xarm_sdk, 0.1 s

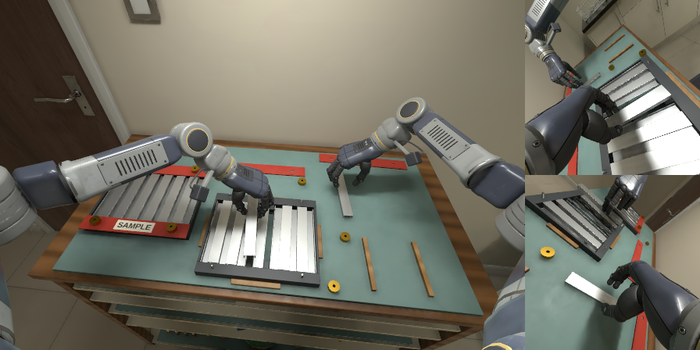R 579 -281 921, 0 0 -100, 12 99 0, 37, tips 15 21 124, 24 73 126, 7 73 125, -9 40 66, -21 39 60. L 485 -13 943, 0 0 -100, 9 100 0, 21, tips 15 -27 125, 24 -63 126, 7 -63 126, -10 -43 56, -22 -42 51. Base. Camera 115 -7 1456, 69 -5 -72, -8 -100 0
right.set_servo_cartesian([579.0, -280.9, 921.5, -180.0, 0.0, 173.1])
right.set_gripper_position(331)
right.move_thumb(15.3, 20.6, 124.5)
right.move_index(24.1, 72.8, 125.9)
right.move_middle(6.7, 73.1, 125.2)
right.move_ring(-9.5, 40.2, 65.8)
right.move_little(-21.3, 39.2, 59.6)
left.set_servo_cartesian([484.5, -12.5, 942.6, -180.0, -0.1, 175.0])
left.set_gripper_position(188)
left.move_thumb(14.9, -26.9, 124.7)
left.move_index(24.0, -63.0, 126.4)
left.move_middle(6.5, -63.4, 125.5)
left.move_ring(-10.0, -43.4, 55.7)
left.move_little(-22.0, -42.1, 50.8)
base.move(0.0, 0.0, 0.0)

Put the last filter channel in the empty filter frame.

right.set_servo_cartesian([579.0, -280.7, 921.8, -180.0, 0.0, 173.1])
right.set_gripper_position(332)
right.move_thumb(15.5, 20.3, 124.5)
right.move_index(24.1, 72.9, 125.9)
right.move_middle(6.7, 73.2, 125.2)
right.move_ring(-9.5, 40.4, 65.8)
right.move_little(-21.2, 39.2, 59.6)
left.set_servo_cartesian([476.6, -13.6, 932.0, -180.0, -0.1, 169.5])
left.set_gripper_position(56)
left.move_thumb(16.0, -40.9, 121.0)
left.move_index(23.4, -55.6, 123.9)
left.move_middle(6.4, -57.0, 123.6)
left.move_ring(-10.1, -43.6, 55.5)
left.move_little(-21.6, -42.1, 50.7)
base.move(0.0, -0.1, 0.0)
